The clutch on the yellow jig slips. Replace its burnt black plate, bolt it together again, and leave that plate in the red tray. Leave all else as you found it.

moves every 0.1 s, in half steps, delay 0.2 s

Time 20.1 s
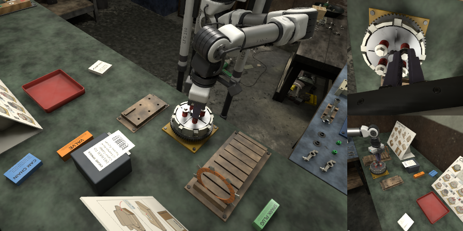C547 R525626365500600500478501402011e599575416

R500500500500466500500
hold
hold
hold
hold
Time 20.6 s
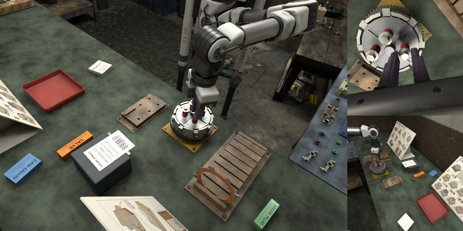C547 R525626365500600500524500403021e598570417

hold
R500500500500548500500
R500500500500596500500
R500500500500620500500
R500500500500622500500
R500500500500622500500
R499502498500622500500
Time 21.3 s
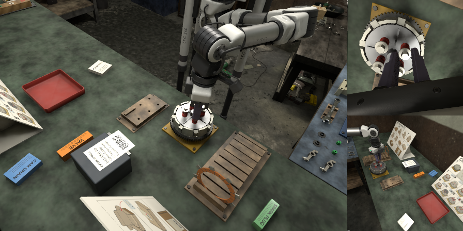C547 R525626365500600500470500405021e599575416

R500500500500622500500
R500500500500622500500
R500500500498622501500
R500502500500622500500e501510497
R500500500500622500500
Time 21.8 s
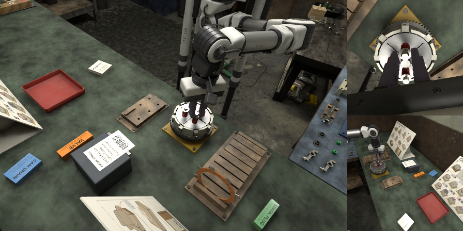C547 R525626365500600500402500482021e600583413

R500498500500620500500e499510496
R500500500500620500500e501492504
R500500500500622500500
R502500499498622501500e502504499
R500502500500622500500e501496502
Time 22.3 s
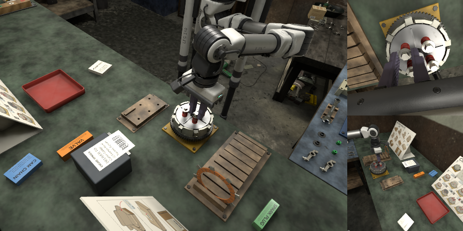C547 R525626365500600501438500579021e600585412

R500500500499622498500
R500498500500622500500e499510496
R500500500500622500500e501496502
R502502499500620500500
R500500500500620500500e499504498
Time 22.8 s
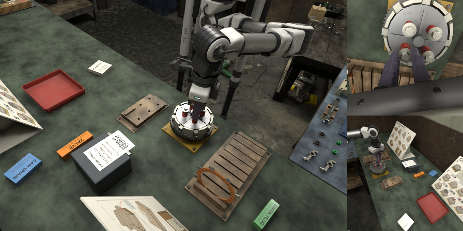C547 R525626365500600500542500591021e600586412

R500500500500622500500e501492504
R500500500500622500500
R500498500500614500479
R498500501500576500500
R500502500500532500500
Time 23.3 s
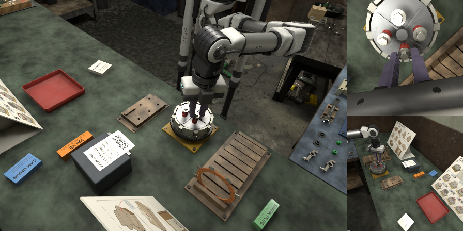C547 R525626365500600500600500506021e600585412

R500500500500508500500
hold
R500500500
hold
hold
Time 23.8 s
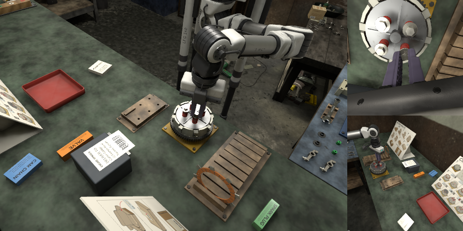C547 R525626365500600501596500471011e600587411

hold
R500500500500452500500
R500500500500402500500
R500500500500380500500e501464513
R500500500500380500500
R500500500500378500500
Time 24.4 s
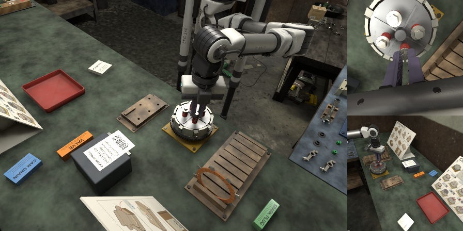C547 R525626365500600500599500515011e600585412

R500500500500378500500
R500500500500378500500
R500500500500378500500e498484505
R500500500500378500500e501496502
R500500500500380500500e500498500
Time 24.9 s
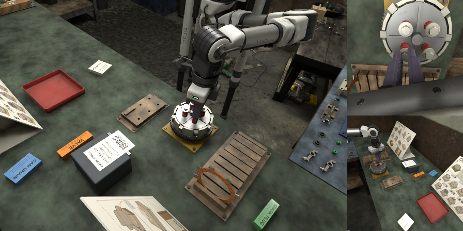C547 R525626365500600500533500594011e599576415

R500500500500380500500e502504499
R500500500500378500500
R499500498500378500500e499506498
R500500500500378500500
R499500498500378500500e500500500
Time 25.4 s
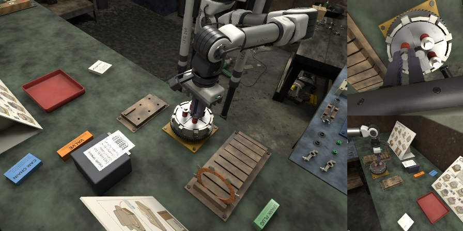C547 R525626365500600500432500573011e599575416

R500500500500378500500e502502499
R500500500500378500500
R500500500498378501500e502504499
R500500500500378500500
R499500498501380502500e501508497
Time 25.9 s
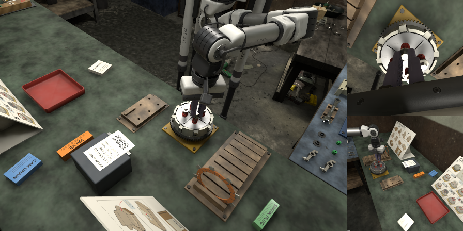C547 R525626365500600500404500474011e599575416

R500500500500380500500e500500500
R500500500500378500500e498496501
R500500500500378500500e500498500
R500500500500386500510
R500500500500424500500
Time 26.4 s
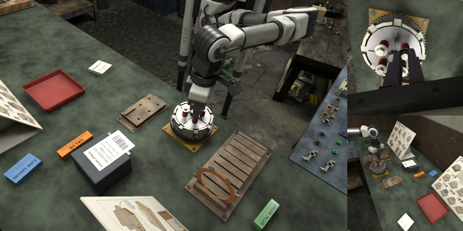C547 R525626365500600500478500402011e599575416

R500500500500466500500
hold
hold
hold
hold
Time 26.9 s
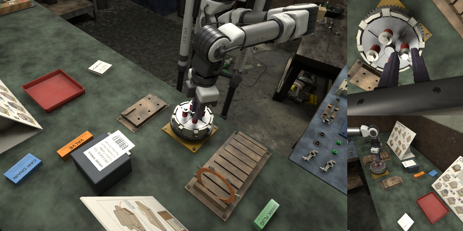C547 R525626365500600500523500403021e599573417

hold
R500500500500548500500
R500500500500596500500e506536487
R500500500500620500500
R500500500500622500500
R500500500500622500500
R500502500500622500500
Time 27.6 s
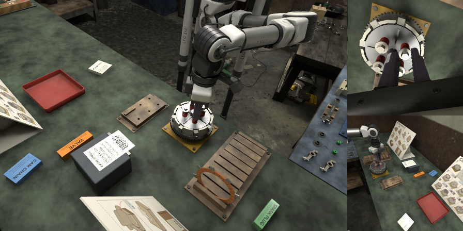C547 R525626365500600500470500405021e600578415

R500500500500622500500
R500500500497622499500e498512494
R500500500498622501500e500500500
R500500500500622500500
R500500500500620500500e501496502
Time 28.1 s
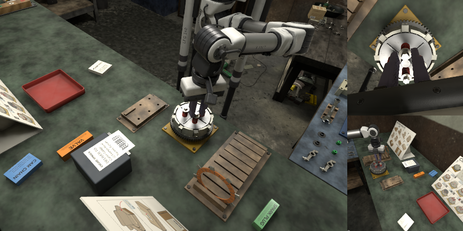C547 R525626365500600500401500483021e600585412

R500500500500622500500e501496502
R502500499500622500500
R500500500500622500500e499504498
R499502498500620500500e501496502
R500500500498622501500
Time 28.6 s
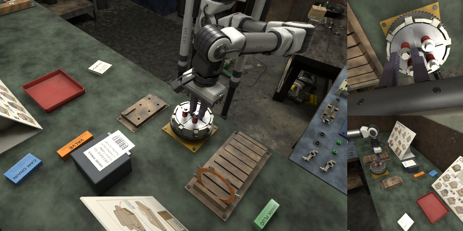C547 R525626365500600500439500579021e600585412

R500500500500622500500e501496502
R500500500499622498500e499490503
R500498500499620498500
R498500501500622500500e501498502
R500502500500622500500
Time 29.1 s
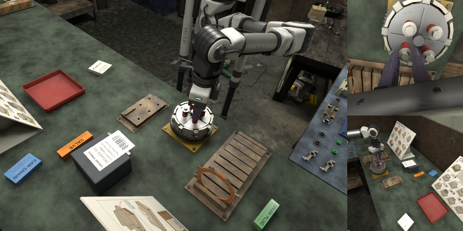C547 R525626365500600500542500591021e600584412

R502500499500622500500e501508497
R500500500500622500500e500498500
R500500500500614500479e499490503
R501500502500574500500
R500500500500532500500
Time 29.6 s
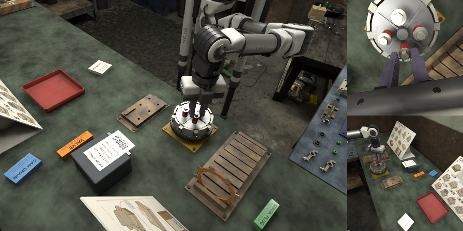C547 R525626365500600500600500505021e600585412

hold
hold
hold
hold
hold
R500500500500456500500
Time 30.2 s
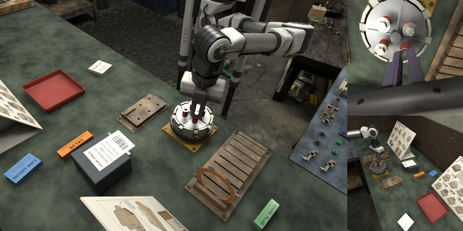C547 R525626365500600500596500471011e600585412

R500500500500410500500
R500500500500388500500
R500500500500388500500
R500498500500388500500
R500498500500388500500
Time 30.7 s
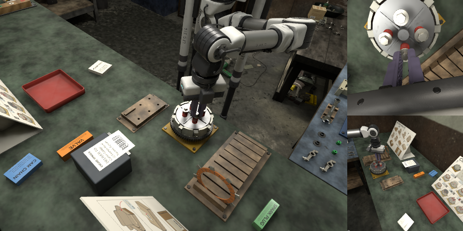C547 R525626365500600500595500531011e600581413

R500498500500388500500e498480507
R500498500500386500500e499492503
R500498500500386500500
R500498500500388500500e500500500
R500498500500388500500
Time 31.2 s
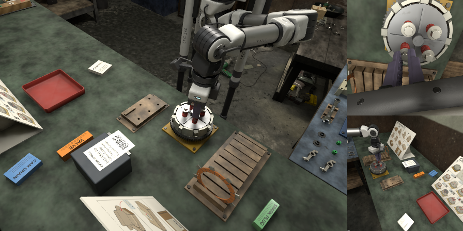C547 R525626365500600500524500597011e600576415

R500498500501388502500e501496502
R500498500501386502500e502504499
R500498500500386500500
R500498500500386500500e499504498
R500498500500388500500e502504499
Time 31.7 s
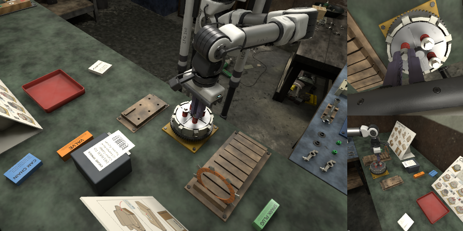C547 R525626365500600500431500572011e600575416

R500498500500388500500e500510496
R500496500500386500500e499502498
R500496500500386500500
R500496500500388500500e500500500
R500496500500388500500
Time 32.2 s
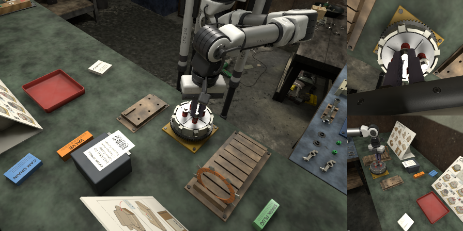C547 R525626365500600500402500480011e599576415

R500496500500386500500e499504498
R500496500500386500500e499504498
R500496500500394500500
R500500500500430500500
R500500500500470500500
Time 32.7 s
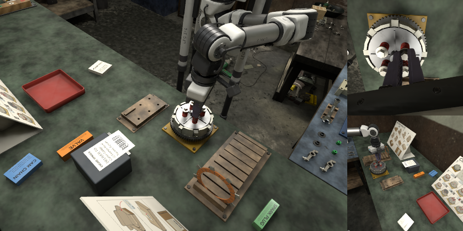C547 R525625365500600500465500406011e599576415

hold
hold
R500500500500500500500
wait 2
R500490500
R497478503500506500500
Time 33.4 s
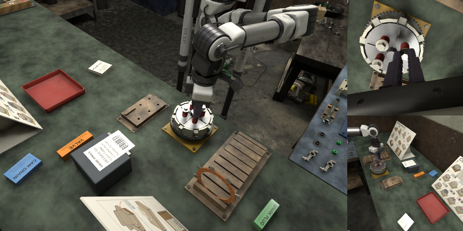C547 R525625365500600500486500401011e599573416

R489470511500540500500
R480470521500576500500
R473480530500602500500
R470490533500614500500e492530479
R468496534500620500500e491536478
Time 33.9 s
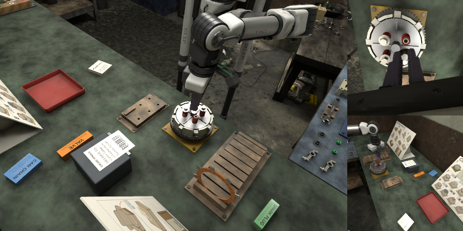C547 R523619368500600500452500412011e598573416

R468500534500620500500e487534477
R469500536500620500500
R469500536500620500500e487512488
R468500534500622500500e484500491
R468502534500622500500e482508488
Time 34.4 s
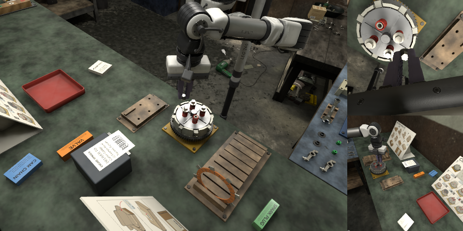C547 R514619377500600500400500500011e595581411

R468504534500620500500e484496493
R468508534500620500500e484502491
R470510533500620500500e484496493
R468518534500620500500e482510488
R468530534500620500500e480524482
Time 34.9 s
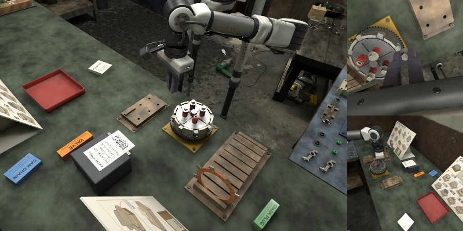C547 R506620386500600500453500588011e591581408

R470544533500620500500e482520486
R473568530500610500500e487524488
R476588527500592500500
R485586517503558501500
R494568507500526500500
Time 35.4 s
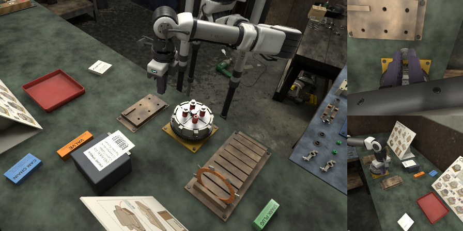C547 R498632394500600500551500586011e587585405

R498536501500508500500
hold
hold
hold
hold
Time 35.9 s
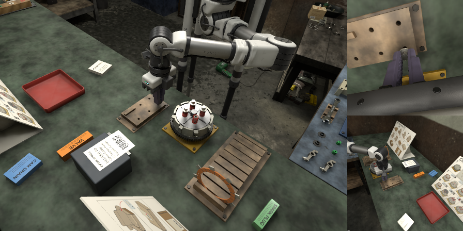C547 R497643396500600501567499574011e586593403

R500500500
R499502503
R497504503
R497508503
R499510503
R500510500
R500510500
R500510500
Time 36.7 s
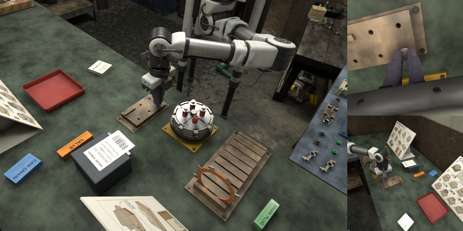C547 R496645396500600501567499574011e586594402

R500510500500500500511
hold
hold
hold
hold
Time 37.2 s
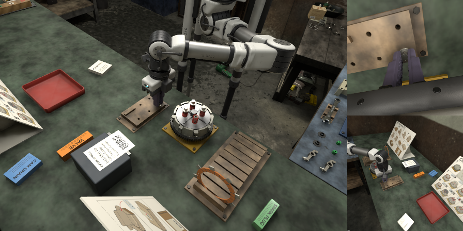C547 R496647396500600500567499574011e586595402

hold
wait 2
R500490500
R500476500
R502448499498502501500
R507424497498508501500
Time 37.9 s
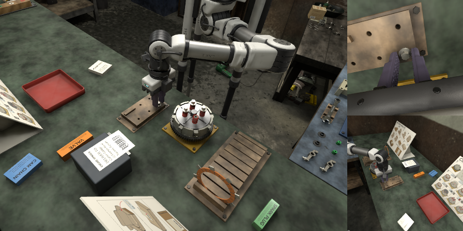C547 R496646396500600501567499574022e586595402

R518410491500520500500
R530408482502534499500e520440524
R550422468500558500500e535454529
R569442458500578500500e548466535
R584472450500594500500e557502530
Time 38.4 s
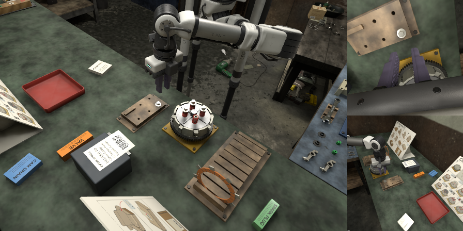C547 R501626393500600500579500561022e588585405

R587490447499598498500e554522524
R578512452499590498500e551514527
R562524461499574498500e543486535
R536530477499544498500e527482526
R513532490500516500478
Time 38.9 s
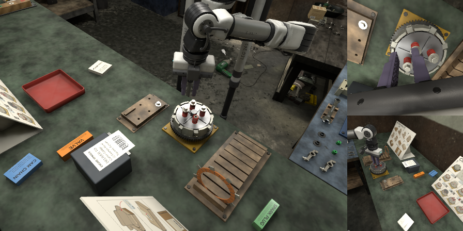C547 R521622381500600500599500486022e601584413

R501524497
hold
hold
hold
hold
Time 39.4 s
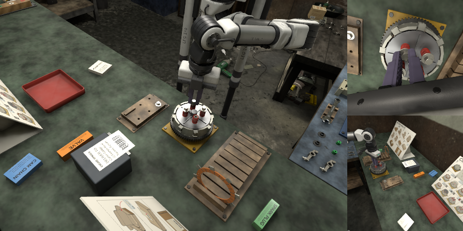C547 R524627379500600500597500474011e605583416

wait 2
R500500500500454500500
R500500500500408500500
R500500500500384500500
R500500500500382500500
R500500500500382500500e498482507
R500500500500382500500
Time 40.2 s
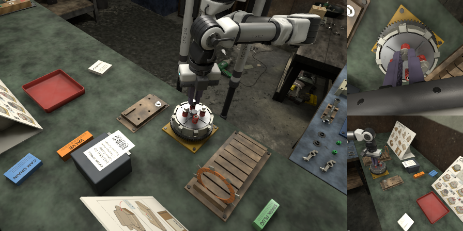C547 R524627379500600500597500526011e605579418

R502498499500382500500e500500500
R502500499500382500500e500500500
R500500500500382500500e500508496
R500500500500382500500e500498500
R500500500500382500500e501506497
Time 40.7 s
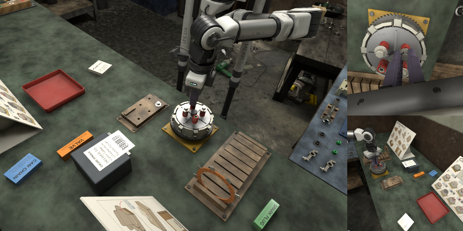C547 R524627379500600500526500597011e605576419

R500500500500382500500e501500502
R500500500500382500500e498498501
R500500500500382500500e501498502
R500500500500382500500e500500500
R500500500500382500500e502502499
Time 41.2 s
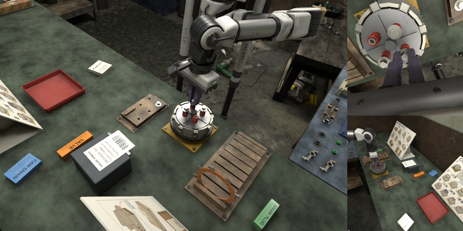C547 R524627379500600500429500570011e604576419

R500500500500382500500e502502499
R500500500500382500500e502502499
R500500500500382500500e500492504
R500500500500382500500e501500502
R500500500500382500500e501498502
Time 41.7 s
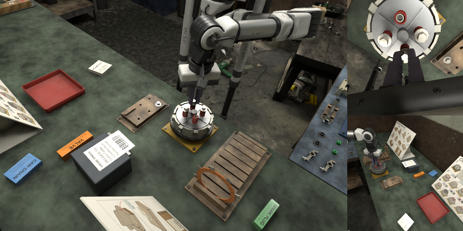C547 R524627379500600500404500472011e604576419

R500498500500382500500e501506497
R500500500500380500500
R500500500500388500510e497476510
R500500500500426500500
R500500500500468500500
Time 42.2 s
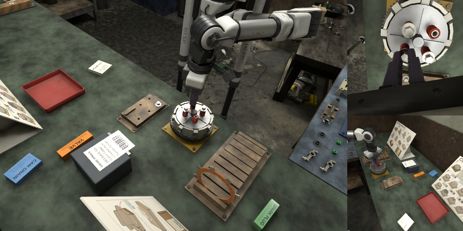C547 R524627379500600500477500403011e604575419

hold
hold
hold
hold
hold
R500500500500548500500
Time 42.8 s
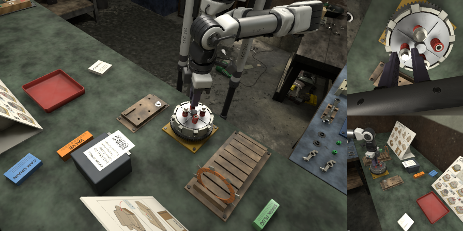C547 R524627379500600500511500401021e604572421

R500500500500598500500
R500500500500620500500
R500500500500620500500e502544482
R500500500500622500500
R502500499500622500500
